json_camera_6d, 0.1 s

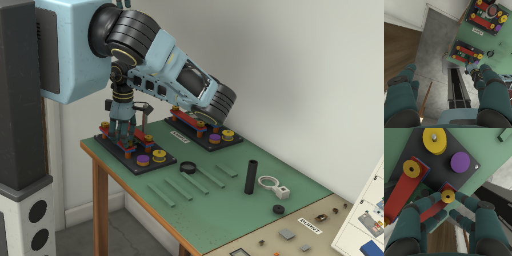R -210 36 1432, -8 89 45, -22 42 -88, 20, tips 18 -18 131, 19 18 131, -19 10 128, -19 -10 128. L -257 -384 1430, -8 89 45, 86 29 -42, 112, tips 19 66 131, 19 -66 131, -19 -66 131, -19 66 131. Base. Camera 759, 8 -89 -45
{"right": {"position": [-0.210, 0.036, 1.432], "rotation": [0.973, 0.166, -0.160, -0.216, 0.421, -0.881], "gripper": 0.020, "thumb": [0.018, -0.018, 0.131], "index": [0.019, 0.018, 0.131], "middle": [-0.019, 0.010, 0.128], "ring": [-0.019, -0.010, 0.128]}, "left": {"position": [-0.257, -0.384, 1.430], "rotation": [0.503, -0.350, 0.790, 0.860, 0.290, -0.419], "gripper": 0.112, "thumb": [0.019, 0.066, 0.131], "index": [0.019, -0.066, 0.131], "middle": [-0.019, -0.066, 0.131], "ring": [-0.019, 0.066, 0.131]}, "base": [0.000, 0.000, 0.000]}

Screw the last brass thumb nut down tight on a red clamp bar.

{"right": {"position": [-0.203, 0.032, 1.442], "rotation": [0.613, 0.402, -0.680, -0.786, 0.222, -0.577], "gripper": 0.005, "thumb": [0.018, -0.008, 0.128], "index": [0.019, 0.003, 0.126], "middle": [-0.019, 0.005, 0.127], "ring": [-0.019, -0.004, 0.127]}, "left": {"position": [-0.257, -0.383, 1.430], "rotation": [0.503, -0.350, 0.791, 0.861, 0.290, -0.419], "gripper": 0.112, "thumb": [0.019, 0.066, 0.131], "index": [0.019, -0.066, 0.131], "middle": [-0.019, -0.066, 0.131], "ring": [-0.019, 0.066, 0.131]}, "base": [0.000, 0.000, 0.000]}
